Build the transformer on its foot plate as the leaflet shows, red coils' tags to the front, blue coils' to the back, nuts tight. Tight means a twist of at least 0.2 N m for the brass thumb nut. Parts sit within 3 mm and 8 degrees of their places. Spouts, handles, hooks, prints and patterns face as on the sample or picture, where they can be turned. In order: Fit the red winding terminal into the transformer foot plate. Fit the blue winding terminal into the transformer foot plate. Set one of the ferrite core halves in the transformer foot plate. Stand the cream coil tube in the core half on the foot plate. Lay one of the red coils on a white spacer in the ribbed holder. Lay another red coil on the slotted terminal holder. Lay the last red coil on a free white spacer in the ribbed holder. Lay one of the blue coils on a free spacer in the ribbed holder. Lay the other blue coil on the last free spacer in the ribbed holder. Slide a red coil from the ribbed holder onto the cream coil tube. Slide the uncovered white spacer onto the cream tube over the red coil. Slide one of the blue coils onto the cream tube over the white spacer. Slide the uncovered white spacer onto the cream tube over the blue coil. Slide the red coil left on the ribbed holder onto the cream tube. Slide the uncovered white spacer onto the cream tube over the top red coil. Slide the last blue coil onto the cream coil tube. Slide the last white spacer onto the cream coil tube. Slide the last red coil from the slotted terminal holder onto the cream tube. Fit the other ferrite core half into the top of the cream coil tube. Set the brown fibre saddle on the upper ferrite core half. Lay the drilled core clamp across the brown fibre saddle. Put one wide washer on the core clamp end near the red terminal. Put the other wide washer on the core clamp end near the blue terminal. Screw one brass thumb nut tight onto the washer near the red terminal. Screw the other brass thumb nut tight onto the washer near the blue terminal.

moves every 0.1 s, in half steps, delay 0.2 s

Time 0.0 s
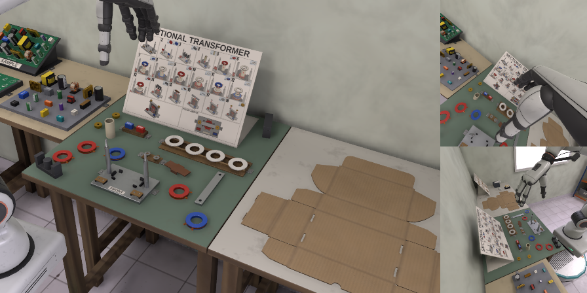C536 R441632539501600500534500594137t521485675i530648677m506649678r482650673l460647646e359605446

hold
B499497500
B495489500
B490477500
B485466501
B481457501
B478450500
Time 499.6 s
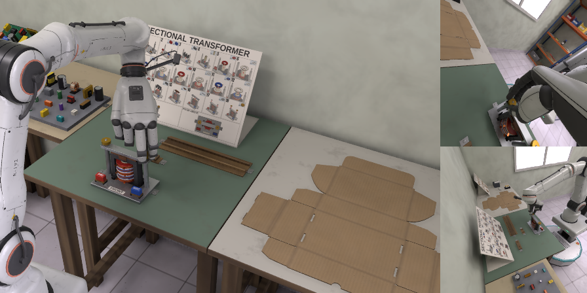C536 R459691507501600500511500401012t515550675i534580677m509587678r486560580l469560572e409605447

Rt516542481i496483493m499475488
hold
Rt512532488i496487495m499481492
Rt496510497i499497499m499493498
Rt490498500i500502500m499500500
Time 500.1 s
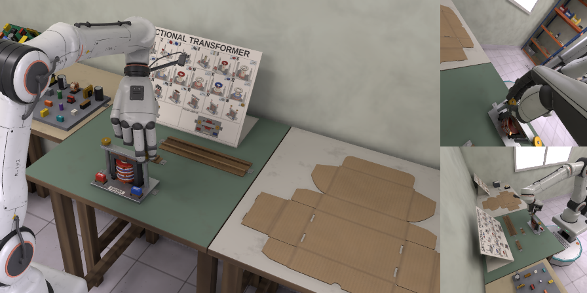C536 R459691507501600500505500400010t525552676i534578677m510587678r486561579l469560572e410606448

Rt491497500i500502500m500501500
Rt492497500i500503500m500502500
Rt496498499i500502500m500502499
R494500498t499494499i499506499m500505499r500499502l500499502
Rt503491500i500511500m500507500r500496505
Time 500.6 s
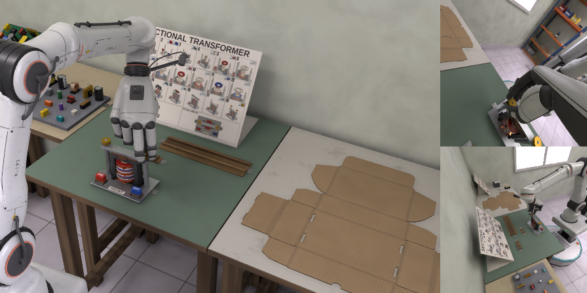C536 R459690507501600500505500400019t516547676i535583678m509590679r486561579l469560572e410605448

Rt504493501i499512500m500504500r500497509l501497507
Rt504497501i499507501m499500500r500499506l502496506
Rt503500500i499501500m500498499r500500504l501498507
Rt502501500i500498500m500498500r500500503l501499505
Ri500498500l500501504
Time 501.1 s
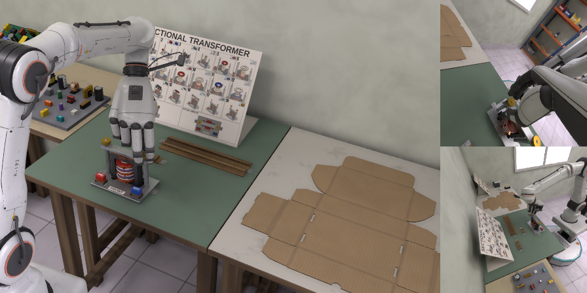C536 R458690507501600500505500400036t519539677i534596678m509595678r486558588l470556579e410605448

Rr500500503l500500503
Rr500500503
R501496498r500500503
R501484498
R499470497500498500500t500497500i500503500m500503500l501500500
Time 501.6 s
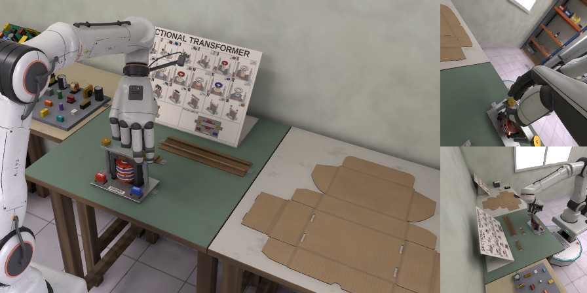C536 R459690507501600500505500400033t521539676i534593678m509594678r486557593l469556584e410605448

R498466495500490500500t500491500i500509500m500509500
R495466492500482500500t500489500i500511500m500511500
R494466489500474500500i500508500m500508500
R492466486500468500500
R492468486498468499500
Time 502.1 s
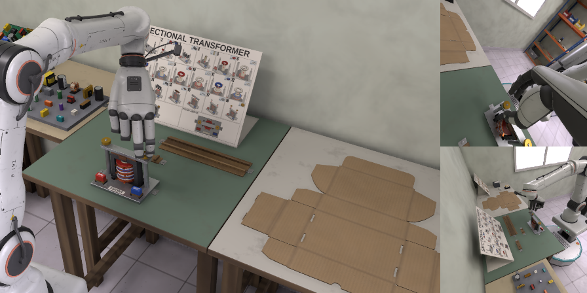C536 R458682506500600501518501402054t521529677i534604678m509604678r486557593l470556584e407603443

R492468486498468499500
R492468488500468500500
R492466486500470500500
R492468486500470500500
R492474488500474500500
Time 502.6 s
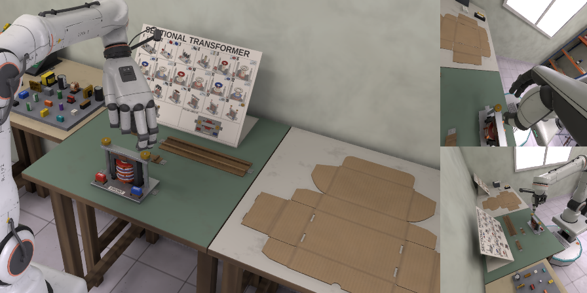C536 R456673502500600501547500412056t521528677i534605678m509605678r486557593l470556584e401600432

R495482492501482498500
R498492495501488498500
hold
hold
hold
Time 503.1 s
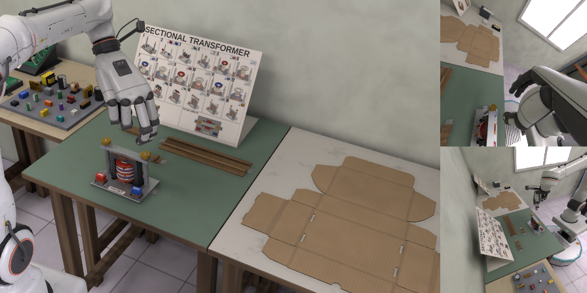C536 R454669500501600501560500420056t521528677i534605678m509605678r486557593l470556584e398599425

hold
hold
hold
hold
hold
